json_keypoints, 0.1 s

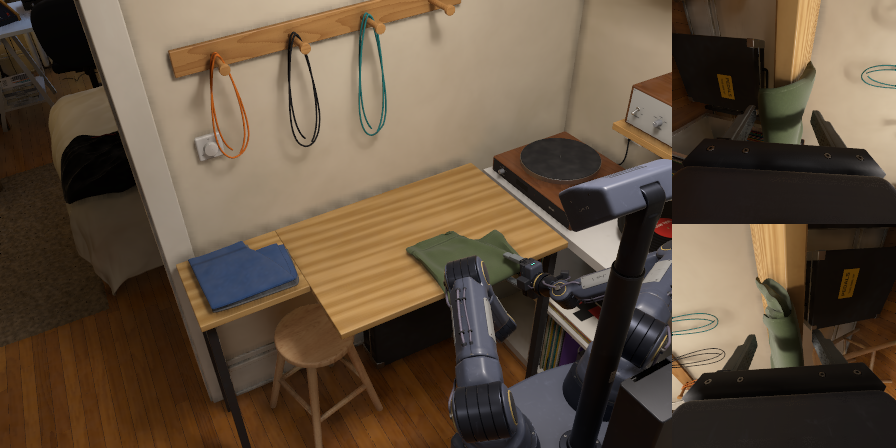R 588 -308 790, 97 9 -25, -25 -2 -97, 79. L 594 -126 777, 97 -9 -24, 24 -2 97, 79. Base. Camera -542 730 2173, 73 -30 -62, -45 -89 -9
{"right": {"points": [471.9, -318.8, 819.3, 599.9, -307.1, 837.8, 575.5, -309.3, 741.6]}, "left": {"points": [477.9, -115.3, 806.1, 605.9, -126.6, 824.9, 581.9, -124.4, 728.9]}, "base": [0.0, 0.0, 0.000]}

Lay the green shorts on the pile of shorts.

{"right": {"points": [471.5, -319.2, 820.4, 599.5, -307.6, 838.8, 575.1, -309.8, 742.6]}, "left": {"points": [477.8, -114.8, 808.1, 605.7, -126.3, 826.8, 581.7, -124.1, 730.9]}, "base": [0.1, 0.0, 0.000]}
